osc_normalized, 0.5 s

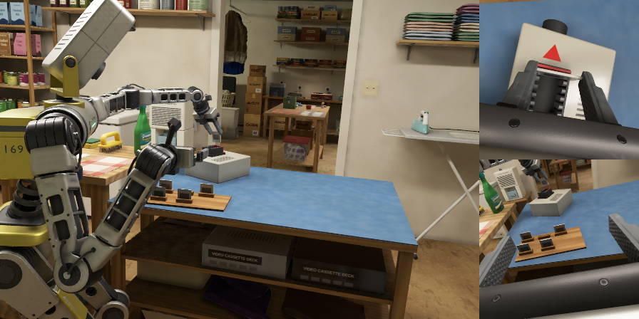R 356 -118 1046, 39 92 -7, 92 -39 1, 110. L 562 645 973, 51 29 -81, 64 -75 14, 49. Base. Camera 262 -1207 1280, 22 95 -22, 98 -21 5

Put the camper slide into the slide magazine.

[0.000, 0.000, 0.000, 0.000, 0.000, 0.000, -1.00, 0.007, 0.004, -0.061, 0.000, 0.000, 0.000, 0.15, 0.000, 0.000, 0.000]
